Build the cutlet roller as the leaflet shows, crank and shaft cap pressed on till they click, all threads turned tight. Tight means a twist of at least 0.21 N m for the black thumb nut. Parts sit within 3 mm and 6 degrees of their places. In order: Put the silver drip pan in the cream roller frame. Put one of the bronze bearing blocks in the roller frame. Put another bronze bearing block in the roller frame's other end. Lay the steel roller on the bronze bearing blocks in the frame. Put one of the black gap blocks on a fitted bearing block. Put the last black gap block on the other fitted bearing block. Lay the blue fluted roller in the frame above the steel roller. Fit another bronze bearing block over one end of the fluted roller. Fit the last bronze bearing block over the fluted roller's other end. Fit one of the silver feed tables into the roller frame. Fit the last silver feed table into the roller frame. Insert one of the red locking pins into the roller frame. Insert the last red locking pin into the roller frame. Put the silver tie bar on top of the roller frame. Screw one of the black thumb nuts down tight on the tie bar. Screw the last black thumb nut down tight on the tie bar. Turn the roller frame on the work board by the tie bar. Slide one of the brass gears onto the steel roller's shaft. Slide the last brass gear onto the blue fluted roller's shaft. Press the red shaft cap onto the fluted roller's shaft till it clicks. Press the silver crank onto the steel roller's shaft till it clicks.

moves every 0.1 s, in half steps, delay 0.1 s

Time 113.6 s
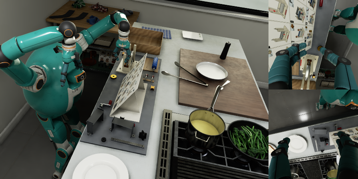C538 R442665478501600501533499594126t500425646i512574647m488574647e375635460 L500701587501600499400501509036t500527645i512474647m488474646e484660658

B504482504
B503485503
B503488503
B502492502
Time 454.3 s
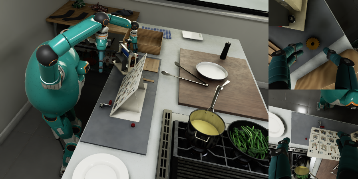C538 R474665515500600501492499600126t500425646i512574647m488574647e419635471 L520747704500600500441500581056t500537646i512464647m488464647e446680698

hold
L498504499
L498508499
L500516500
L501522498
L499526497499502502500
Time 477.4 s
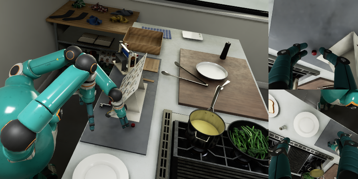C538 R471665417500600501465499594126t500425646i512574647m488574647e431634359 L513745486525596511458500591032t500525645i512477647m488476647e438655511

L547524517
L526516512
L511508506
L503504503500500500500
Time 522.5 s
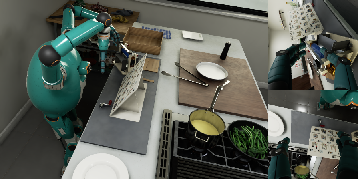C538 R476665514500600501492499600126t500425646i512574647m488574647e422634470 L487712666546543422486590541039t500528646i512473647m488473646e387674710

L498510437545532463500
L498510437545534463500
L498510437545536463500
L496510437543538465500
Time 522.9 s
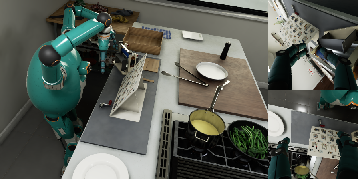C538 R476665514500600501492499600126t500425646i512574647m488574647e422634470 L486715652542556429523569568039t500528646i512473647m488473646e389673710

L496510437541540468500
L498510435541542468500
L498508435541542470500
L498510437540544472500
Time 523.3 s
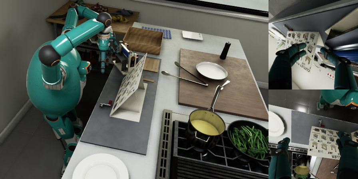C538 R476665514500600501492499600126t500425646i512574647m488574647e422634470 L486717639537568437558535573039t500528646i512473647m488473646e397672710

L498510437540548472500
L498510435539550474500
L496510435539550476500e591486485
L498512435535552479500e593480474
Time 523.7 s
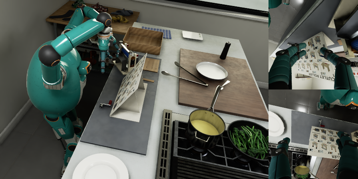C538 R476665514500600501492499600126t500425646i512574647m488574647e422634470 L485720625531579447585501552039t500528646i512473647m488473646e413671710

L496512435535554481500e595482469
L496512437534556483500
L498508435534556483500
L498510435532556484500
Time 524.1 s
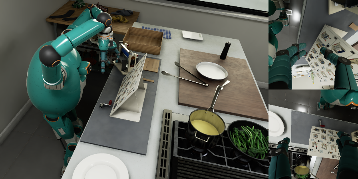C538 R476665514500600501493499600126t500425646i512574647m488574647e422635470 L484722611524588459597479511039t500528646i512473647m488473646e434668703

L498512435530558488500
L498512435529560490500
L498512435529560491500e578486420
L496512435526562493500e568484414
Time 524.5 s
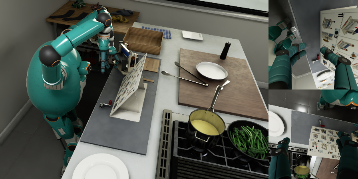C538 R476665514500600501492499600126t500425646i512574647m488574647e422635470 L484725597516594471589473463039t500528646i512473647m488473646e454665688

L496512437525562496500
L498512437524562498500
L498512435523564500500
L498510435521562501500
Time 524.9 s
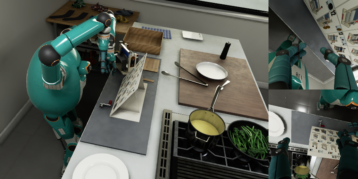C538 R476665514500600501492499600126t500425646i512574647m488574647e422634470 L483728584508598484561483422039t500528646i512473647m488473646e468663669

L497510439518560502500
L498510448516554504500
L498510454514546503500
L499506468510532502500
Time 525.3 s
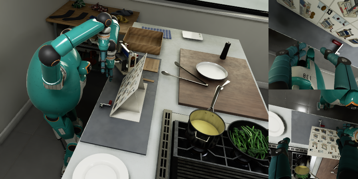C538 R476665514500600501492499600126t500425646i512574647m488574647e422634470 L482730572501600496523496403039t500528646i512473647m488473646e476665650

L499504478506520502500
L499502491502510501500
hold
L500500500
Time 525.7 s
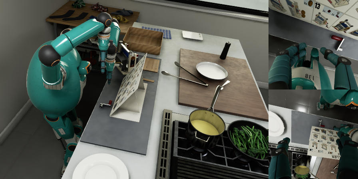C538 R476665514500600501492499600126t500425646i512574647m488574647e422634470 L482731568500600500509500400039t500528646i512473647m488473646e478666641

hold
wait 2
B500498496
B499492484
B498483469
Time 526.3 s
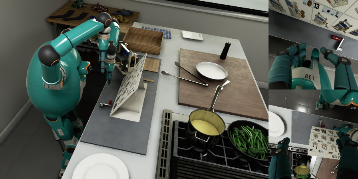C538 R476665514500600501493499600126t500425646i512574647m488574647e421634470 L482731567500600500508500400039t500528646i512473647m488473646e478666641

B497476455
B496472448
B495471447
B496475453
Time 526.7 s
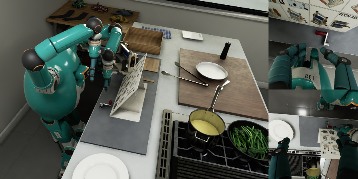C538 R466665493500600501507499600126t500425646i512574647m488574647e408634459 L479731545500600500495500400039t500528646i512473647m488473646e485666622

B497482465
B499490480
hold
hold
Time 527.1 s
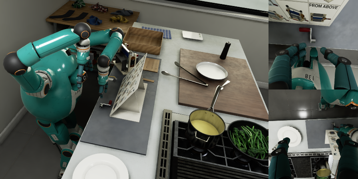C538 R457665480501600501516499599126t500425646i512574647m488574647e394634450 L475731530500600500486500401039t500528646i512473647m488473646e489666604

hold
hold
hold
hold
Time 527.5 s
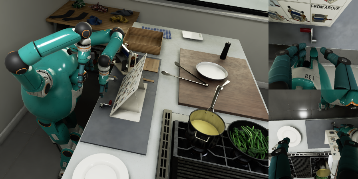C538 R458665481501600501516499599126t500425646i512574647m488574647e395634451 L476731532500600500486500401039t500528646i512473647m488473646e489666604

hold
hold
L500508500
L498518499
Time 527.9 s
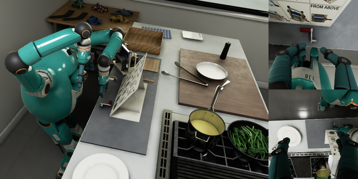C538 R458665481500600501516499599126t500425646i512574647m488574647e395634451 L476731531500600500486500401039t500528646i512473647m488473646e489666604

L496534499500502500500
L496544499
L496550499500502500500
L498548499
